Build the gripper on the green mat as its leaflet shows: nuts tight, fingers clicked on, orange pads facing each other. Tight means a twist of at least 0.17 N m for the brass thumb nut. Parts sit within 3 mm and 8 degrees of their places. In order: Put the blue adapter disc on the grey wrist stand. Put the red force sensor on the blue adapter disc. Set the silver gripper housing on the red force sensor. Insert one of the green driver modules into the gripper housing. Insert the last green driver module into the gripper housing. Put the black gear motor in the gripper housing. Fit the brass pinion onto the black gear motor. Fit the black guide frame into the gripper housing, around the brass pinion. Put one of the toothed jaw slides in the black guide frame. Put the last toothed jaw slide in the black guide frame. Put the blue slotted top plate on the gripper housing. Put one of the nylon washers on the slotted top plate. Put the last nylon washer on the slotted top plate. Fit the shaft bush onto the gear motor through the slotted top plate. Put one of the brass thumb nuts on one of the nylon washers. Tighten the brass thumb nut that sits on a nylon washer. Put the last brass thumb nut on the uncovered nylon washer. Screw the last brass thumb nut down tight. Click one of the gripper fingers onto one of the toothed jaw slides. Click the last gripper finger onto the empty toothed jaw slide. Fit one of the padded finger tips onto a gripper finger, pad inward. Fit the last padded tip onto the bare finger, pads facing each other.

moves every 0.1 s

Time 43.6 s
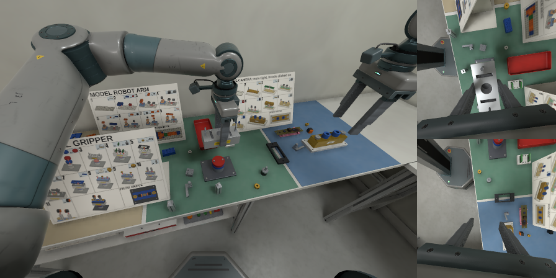C546 R609578344500600500504500600074e656542280 L511604349500600500479500598058e426527340 E500546

L499571498e503543509
L499560498e505538507
L499550498e504531505
L499537498
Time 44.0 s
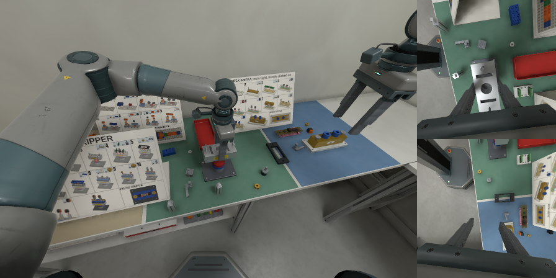C546 R609578344500600500504500600074e656542280 L511624349500600500479500598058e427539342 E500546

L499526499
L499514499
L499505499
hold
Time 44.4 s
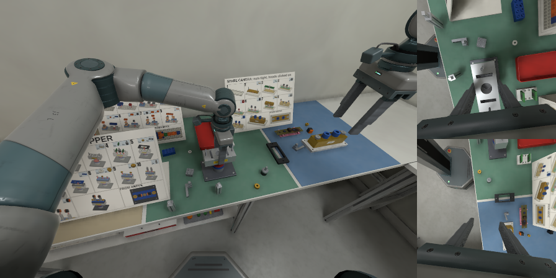C546 R609578344500600500504500600074e656542280 L511629349500600500479500598058e428543343 E500546

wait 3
L499498499
hold
hold
L499499498
L498500498
L498502498
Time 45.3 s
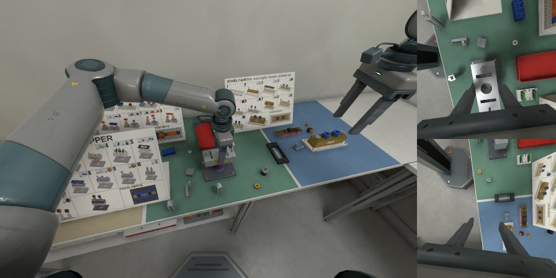C546 R609578344500600500504500600074e656542280 L510630349500600500479500598058e428543343 E500546

L499503499
L499504499
L499505499
L499504499
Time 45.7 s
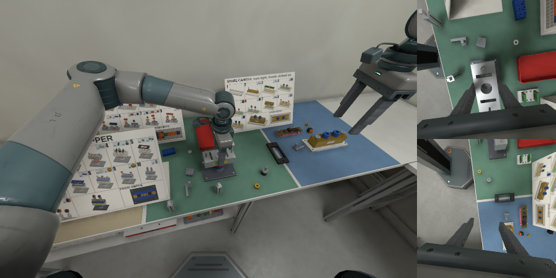C546 R609578344500600500504500600074e656542280 L510632349500600500479500598058e428545343 E500546

L499504499
hold
hold
hold
L499501499500500500518
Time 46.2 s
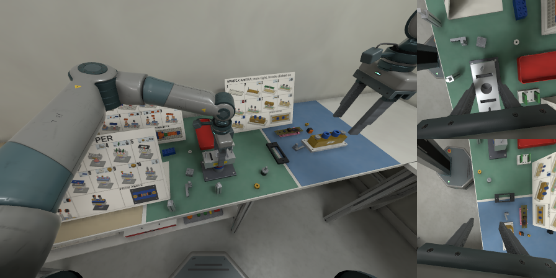C546 R609578344500600500504500600074e656542280 L510632349500600500479500598058e428545343 E500546

hold
L499501499
hold
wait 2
R485507506500506500484 L499484499
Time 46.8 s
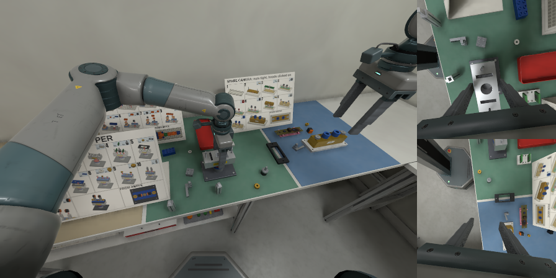C546 R609578344500600500504500600074e656542280 L510633349500600500479500598076e428546343 E500546

R471516514500513500500 L498466499
R453527524500521500500 L496443499
R442533530500526500500 L489429499
R435537533500529500500 L473426498
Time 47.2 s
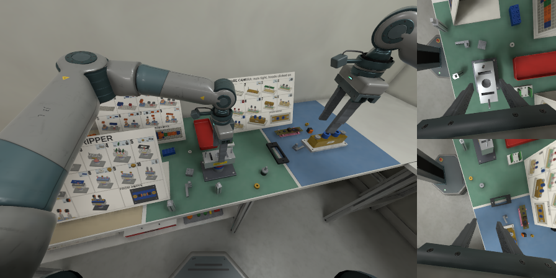C546 R598585350500600500523500597058e651543289 L509619349500600500479500598076e426537342 E500546

R432539534501530500500e464508554 L455431496e455459484
R432539535501530500500e460509554 L437441495e440467479
R431539535501531500500e456510553 L426450495e431474474
R431540535501531500500 L420456495e428482470
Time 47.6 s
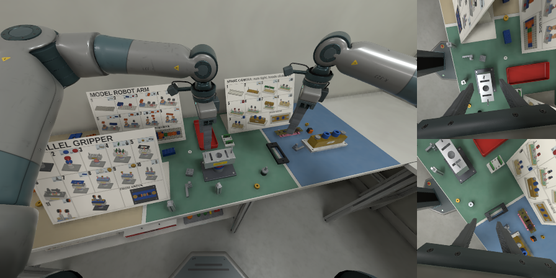C546 R577598362500600499553501585058e639545307 L493599349500600501479499598076e409525336 E500546

R431540535501531500500 L418459495e427485465
R432540536501531500500 L418461495e429489462
R432540535501531500500 L417462494e431492458
R434539535501530500500 L415468494e432498455
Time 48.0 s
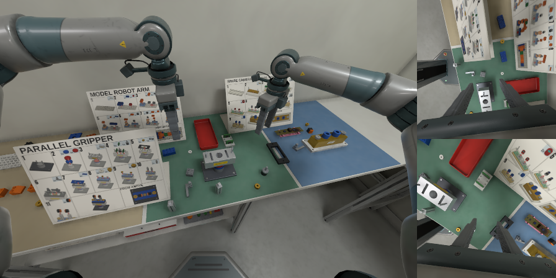C546 R558609372500600499576501565058e623550322 L471587348501600501479500598076e386521324 E500546

R436538533502529500500 L412475494e435504452
R442534531502526500500 L410483494e437510449
R449530526502523500500 L409490494
R460523522502519501500 L409494494
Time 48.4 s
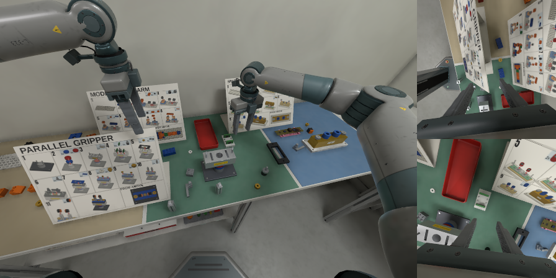C546 R537623383501600499593500536058e605556333 L440579346501600500479500598076e365523307 E500546

R470517516501515501500 L410496495
R482510510 L412497495e457521448
R491505505 L416498495500500501500e463519450
L424498495
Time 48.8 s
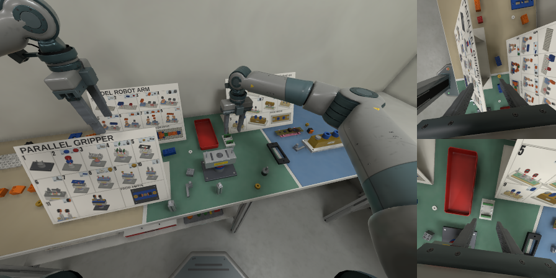C546 R529627388500600499597500523058e597559336 L412578345501600500479500598076e350530290 E500546

R500500500 L434498495
L448498496
L461499497
L476499498
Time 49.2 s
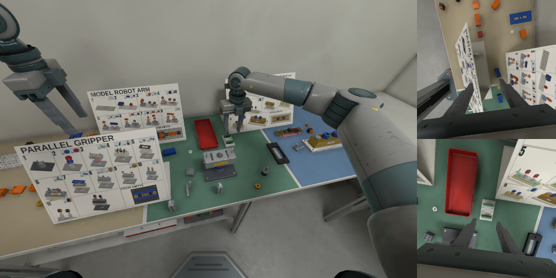C546 R529628388500600500597500523058e597559337 L393578344501600500479500598076e343534279 E500546

hold
hold
hold
hold
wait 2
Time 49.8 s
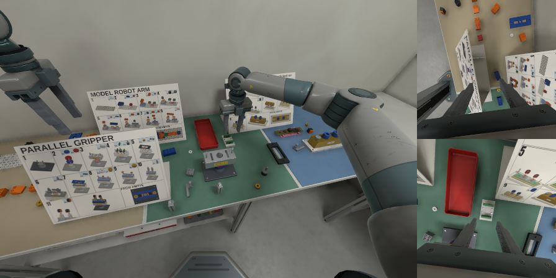C546 R529628388500600500597500523058e597559336 L390578344500600500479500598076e342535278 E500546

L502499499
L503499499
hold
hold
hold
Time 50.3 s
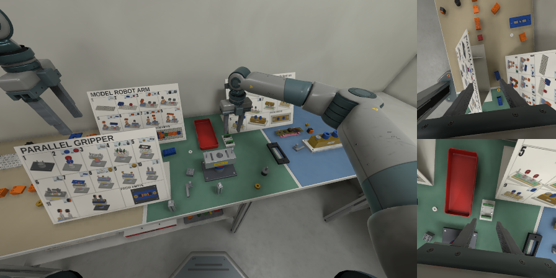C546 R529628388500600500597500523058e597559336 L390578344500600500479500598076e342535278 E500546

L501498499
hold
R501506499
R501520498500501500500
R500533498
R500540498
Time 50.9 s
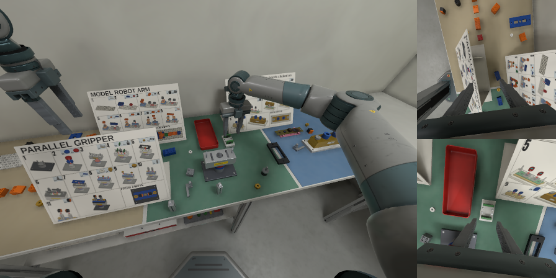C546 R529631388500600500597500523058e597562337 L390578344500600500479500598076e342535278 E500546

R500538498501501500500
R501530498
R501520498
R501511499
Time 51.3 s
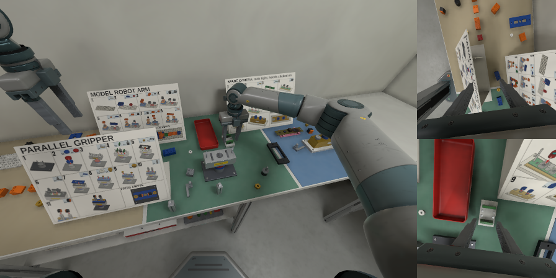C546 R528643388500600500598500522058e596568336 L390578344500600500479500598076e342535278 E500546

hold
hold
R501500499
R501499499500500500460
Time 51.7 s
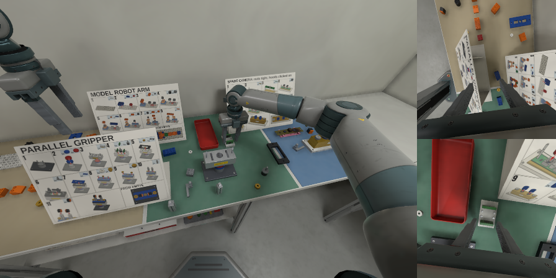C546 R528645388500600500598500522058e596568336 L390578344500600500479500598076e342535278 E500546

R501499499500500500460
R501499499500500500460
R501499499500500500490
R501499499500500500490
R501499499500500500490
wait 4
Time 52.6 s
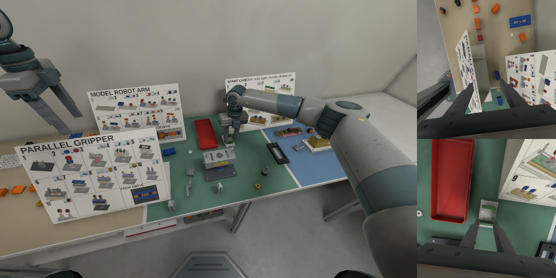C546 R528645388500600500598500522039e596568336 L390578344500600500479500598076e342535278 E500546

R501484499
R501467498
R500444497
R498430493500498500500
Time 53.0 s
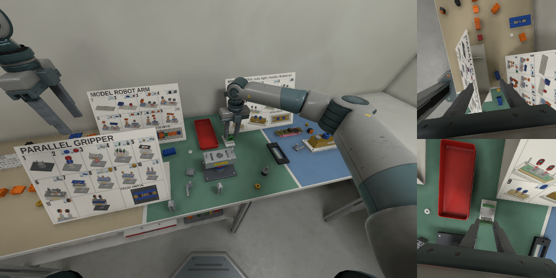C546 R528634388500600500598500522039e597564336 L390578344500600500479500598076e342535278 E500546

R492428485500487500500
R486434475499474500500
R479445464499460500500
R474454456499451500500
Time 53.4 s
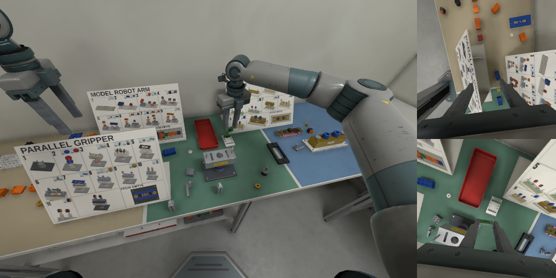C546 R523614380500600501587500549039e597553337 L390578344500600500479500598076e342535278 E500546

R470463451499445500500
R468469448499443500500
R469476447499442500500
R469483448499442500500
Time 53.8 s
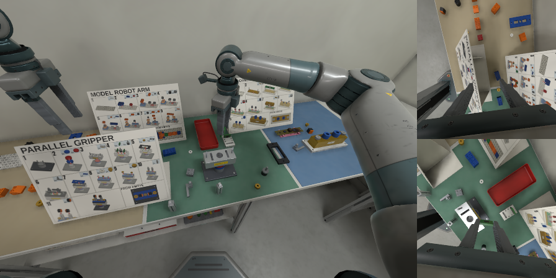C546 R515605366500600501550499587039e594547338 L390578344500600500479500598076e342535278 E500546

R471490451499444500500
R475497456499448500500
R479507464499459500500
R484518472499471500500
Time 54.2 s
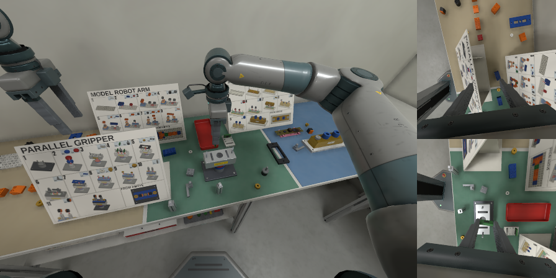C546 R506603352500600500493500600039e589547339 L390578344500600500479500598076e343535278 E500546

R490529482500483500500
R495536489
R499534495500497501500
R501528497e502516499
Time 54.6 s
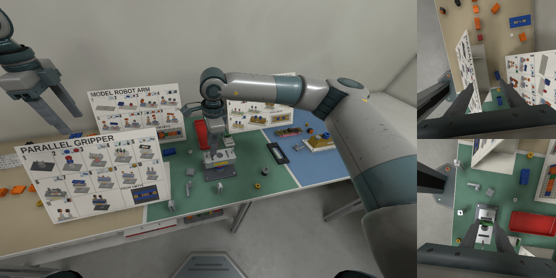C546 R503615348500600500479500598039e587554340 L391578344500600500479500598076e343535278 E500546

R501517499
hold
hold
hold
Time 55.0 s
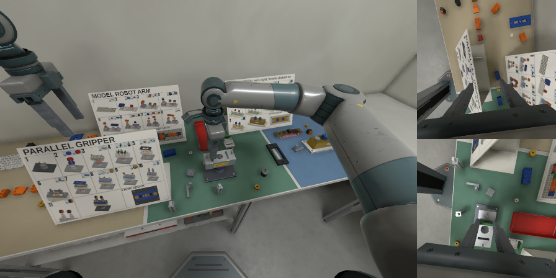C546 R503620348500600500479500598039e588558340 L390580344500600500479500598076e342536278 E500546

hold
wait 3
R501501498
R501502498500499500500
R501503498
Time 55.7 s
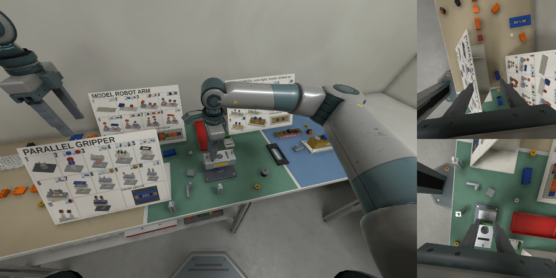C546 R503621348500600500478500598039e588558340 L390580344500600500479500598076e342536278 E500546

R501504499
R501504499
R501504499
R501503499
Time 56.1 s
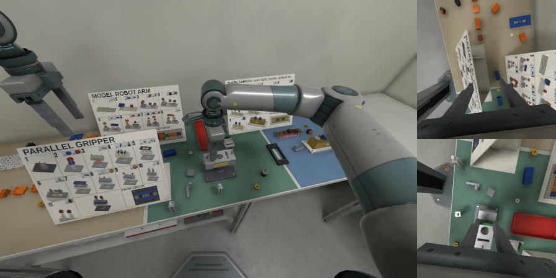C546 R503622348500600500478500598039e588559340 L390580344500600500479500598076e342536278 E500546

hold
hold
hold
R501505499
R501511499
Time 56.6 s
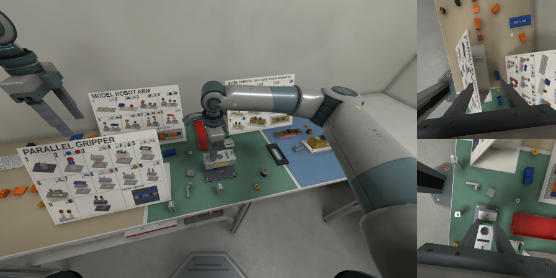C546 R503623348500600500478500598039e588560340 L390580344500600500479500598076e342536278 E500546

R501515499
R501515499
R501510498
hold
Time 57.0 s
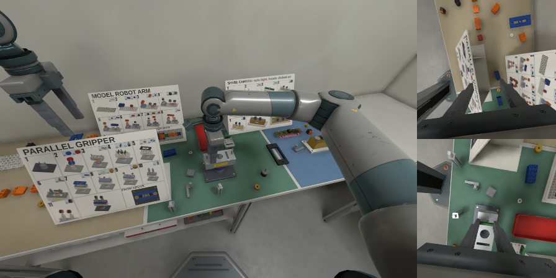C546 R503627348500600500478500598039e588562339 L390580344500600500479500598076e342536278 E500546

hold
hold
R501502499500500500519
hold
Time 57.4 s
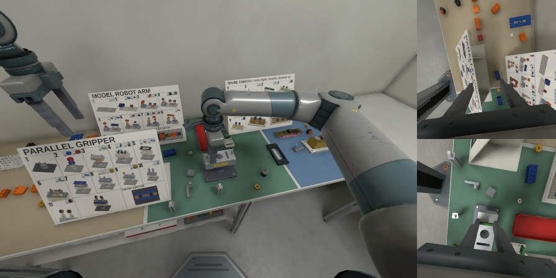C546 R503627348500600500478500598052e588562340 L390580345500600500479500598076e342536278 E500546

hold
hold
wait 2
R501488498
R502473500
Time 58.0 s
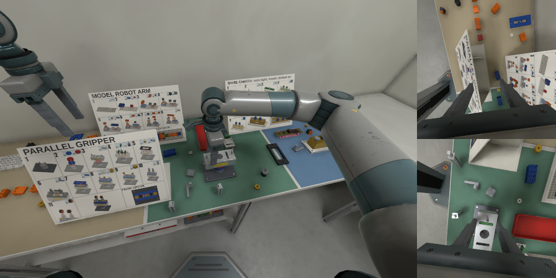C546 R503627348500600500478500598058e588562340 L390580345500600500479500598076e342536278 E500546

R505456508500505500500
R509450518500513500500
R515460532500528500500
R521476543500541500500
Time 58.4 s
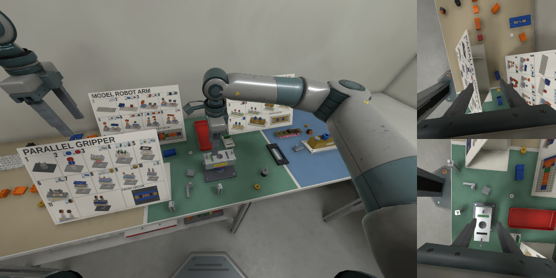C546 R505613353500600500490500599058e589554340 L390580344500600500479500598076e342536278 E500546

R525494552500550500500
R527506558500554500500
R529517562501556500500
R530524563501556500500
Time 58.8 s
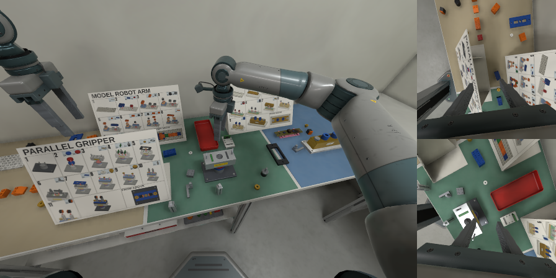C546 R513614370500600499545501589058e591554339 L390580344500600500479500598076e342536278 E500546

R529530562501554500500
R528532558501551499500
R524531551501545499500
R521527543502539499500
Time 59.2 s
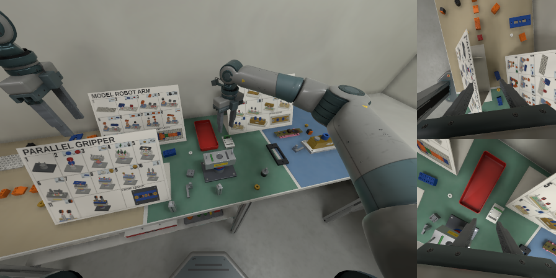C546 R520622387500600498583501555058e590559339 L390580344500600500479500598076e342536278 E500546

R517522533502530499500
R512516524502522500500
R507510514502514500500
R504505507501507500500
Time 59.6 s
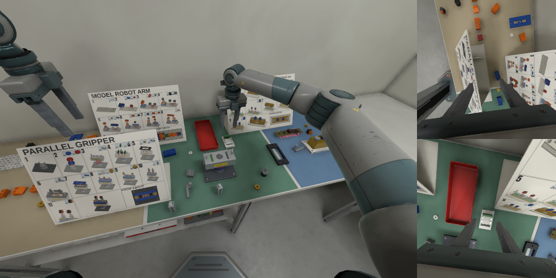C546 R526629399500600499597500523058e587562339 L390580344500600500479500598076e342536278 E500546

hold
hold
hold
hold
R501513499
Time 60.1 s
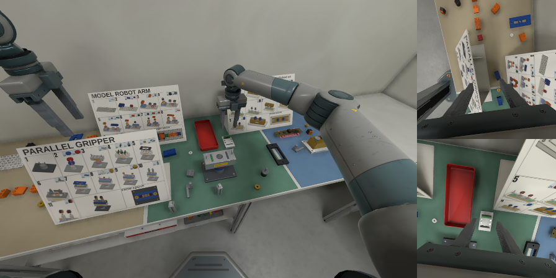C546 R526630399500600500598500521058e587562339 L390580344500600500479500598076e342536278 E500546

R502526500
R502538500
R501540501
R501535500
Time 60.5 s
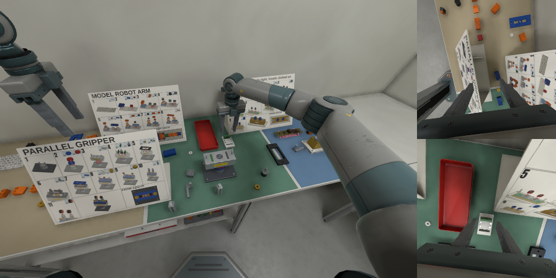C546 R526640400500600500598500521058e586567339 L390580344500600500479500598076e342536278 E500546

R501526499
R501515499
hold
R501502499
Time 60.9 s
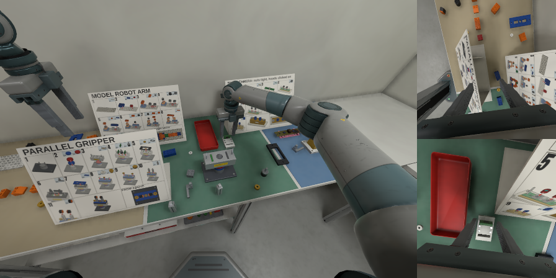C546 R526646400500600500598500521058e585571339 L390580344500600500479500598076e342536278 E500546

hold
R501500499500501500460
R501499499500501500460
R501499499500500500460
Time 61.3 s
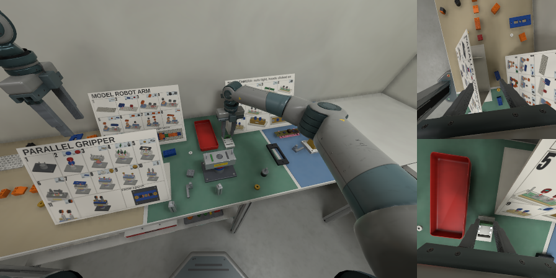C546 R526647400500600500598500521040e585571339 L390580344500600500479500598076e342536278 E500546

R501500498500500500490
R501500498500500500490
R501500499500500500490
hold
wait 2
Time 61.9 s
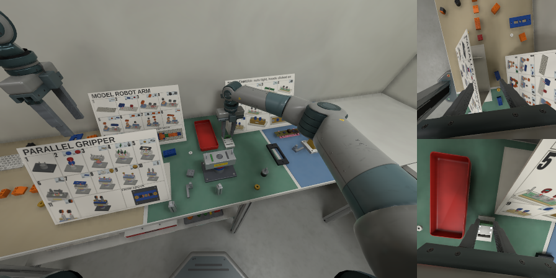C546 R526647400501600500598499521039e585571339 L390580344500600500479500598076e342536278 E500546

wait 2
R501485499
R501468498
R500444497
R500429492500498501500
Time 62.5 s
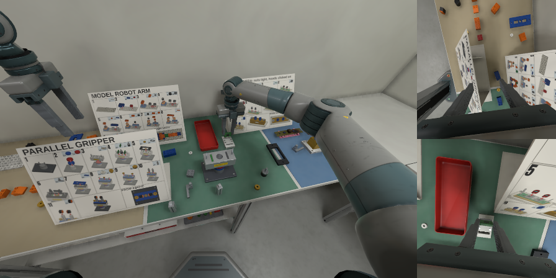C546 R526639400500600500598500521039e586567339 L390580344500600500479500598076e342536278 E500546

R499429481500487500500
R497437469500473500500
R495451456500459500500
R494461447499450500500
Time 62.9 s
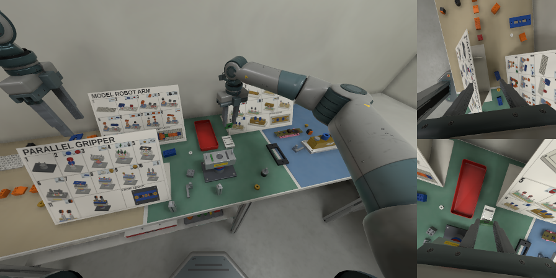C546 R525618392500600501591499542039e592556338 L390580344500600500479500598076e342536278 E500546

R494468440499445500500
R494471437498442500500
R493475435498441500500e516487494
R493478436498442500500
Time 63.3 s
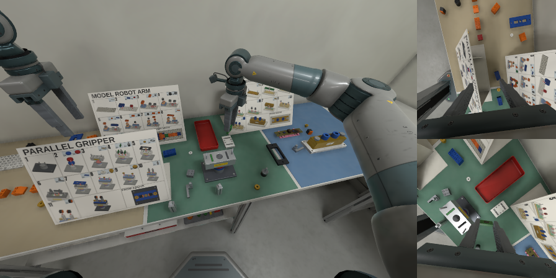C546 R523609374500600501550499587039e599552336 L390580344500600500479500598076e342536278 E500546

R493484440499444500500
R494491445499448500500
R496504456499459500500
R497516466499471500500
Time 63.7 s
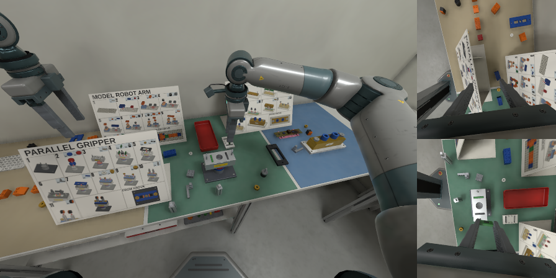C546 R520606356500600501494499600039e602551335 L390581344500600500479500598076e342536278 E500546

R498530479499483500500
R499536488
R500535494
R501528497
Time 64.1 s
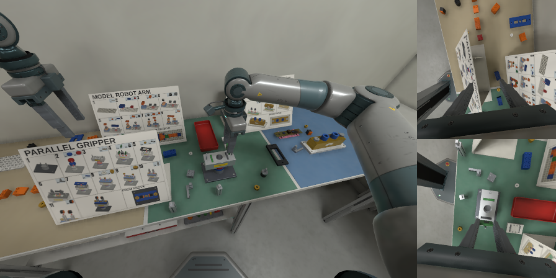C546 R520616351500600500480500598039e603557334 L390581344500600500479500598076e342536278 E500546

R501517499500500500500
R501508499
hold
hold
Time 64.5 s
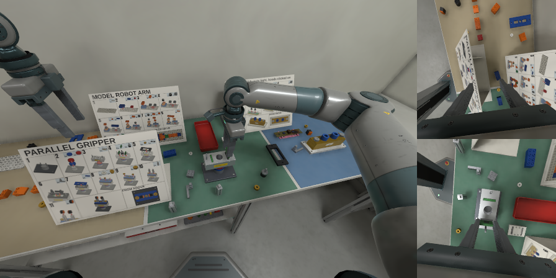C546 R520621351500600500480500598039e603560334 L390581344500600500479500598076e342536278 E500546

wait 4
R500501499
R499502498
R499503498
hold
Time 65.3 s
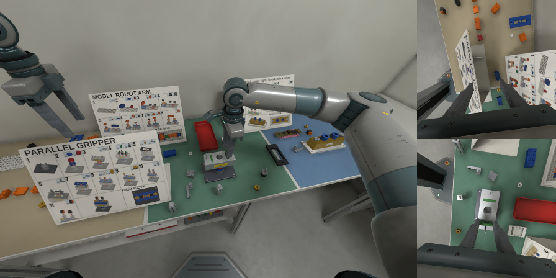C546 R519622351500600500480500598039e602561334 L390581344500600500479500598076e342536278 E500546

R500502499
R501502499
R501503499
R501503499
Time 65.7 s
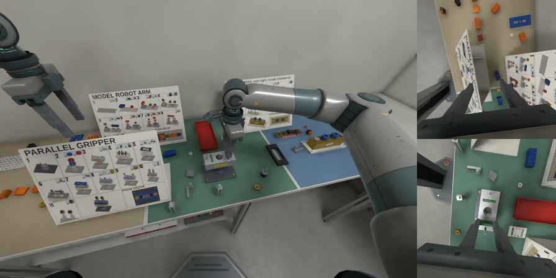C546 R519623351500600500480500598039e602561334 L390581344500600500479500598076e342536278 E500546

hold
hold
R501500499
hold
hold
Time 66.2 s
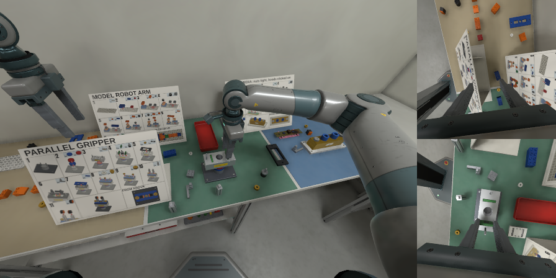C546 R519623351500600500480500598039e602562334 L390581344500600500479500598076e342536278 E500546

R501506499
R501512499
R501516499
R501515499
